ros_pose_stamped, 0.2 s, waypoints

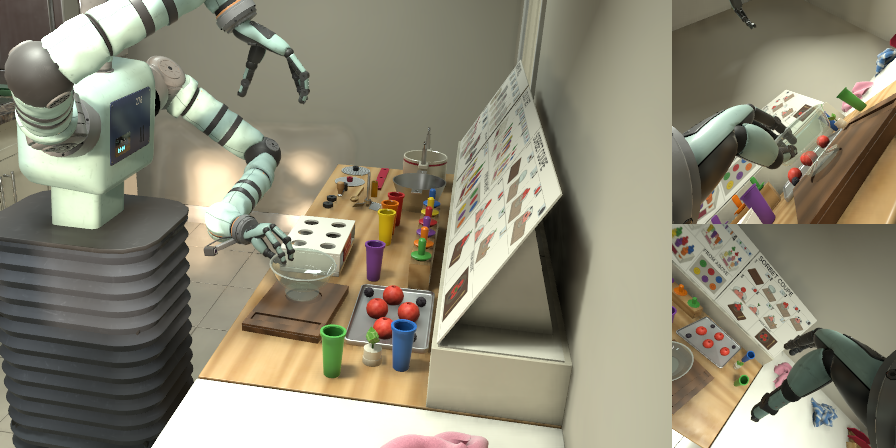R 480 -291 462, 0 0 -100, 100 0 0, 81, tips 13 -10 103, 18 89 104, 3 90 105. L 445 -76 77, 72 -38 -58, -48 33 -81, 0, tips 14 -34 103, 21 -46 104, 2 -47 105. Base. Camera 793 -1414 697, -17 92 -36, 98 19 3
right_pose: {position: {x: 0.4803, y: -0.2912, z: 0.4624}, orientation: {x: -0.707, y: -0.707, z: -0.001, w: 0.001}}
right_gripper: {position: 0.0806}
right_thumb: {thumb_x: 0.0126, thumb_y: -0.0104, thumb_z: 0.1033}
right_index: {index_x: 0.0178, index_y: 0.0890, index_z: 0.1043}
right_middle: {middle_x: 0.0034, middle_y: 0.0896, middle_z: 0.1053}
left_pose: {position: {x: 0.4452, y: -0.0762, z: 0.0770}, orientation: {x: -0.432, y: 0.776, z: -0.383, w: 0.253}}
left_gripper: {position: 0.0000}
left_thumb: {thumb_x: 0.0136, thumb_y: -0.0342, thumb_z: 0.1025}
left_index: {index_x: 0.0207, index_y: -0.0460, index_z: 0.1044}
left_middle: {middle_x: 0.0023, middle_y: -0.0473, middle_z: 0.1054}
base: {forward: 0.0000, left: 0.0000, turn_left: 0.000}

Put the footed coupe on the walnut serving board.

right_pose: {position: {x: 0.4801, y: -0.2907, z: 0.4626}, orientation: {x: -0.707, y: -0.707, z: 0.000, w: 0.000}}
left_pose: {position: {x: 0.4479, y: -0.0721, z: 0.0751}, orientation: {x: -0.418, y: 0.776, z: -0.407, w: 0.239}}
left_thumb: {thumb_x: 0.0152, thumb_y: -0.0440, thumb_z: 0.0994}
left_index: {index_x: 0.0192, index_y: -0.0405, index_z: 0.1023}
left_middle: {middle_x: 0.0031, middle_y: -0.0411, middle_z: 0.1022}
